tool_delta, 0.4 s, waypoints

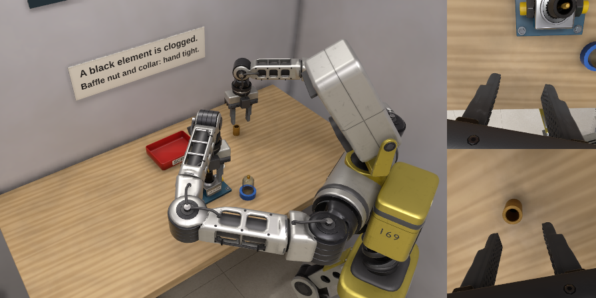R 68 969 1311, 0 100 0, 93 0 36, 48. L -35 903 925, 0 100 -1, 93 0 36, 48. Base. Camera 1047, 0 65 76, 100 -1 0

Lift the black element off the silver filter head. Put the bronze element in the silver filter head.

R501499502 L573527498499500512500 B500500500
